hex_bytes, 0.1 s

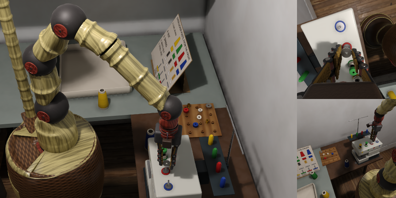R 69 1238 981, -1 100 1, -99 -1 14, 27. Base. Camera 1521, 0 69 73, 100 0 0

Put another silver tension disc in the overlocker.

7F97FB812800800800D06800800800
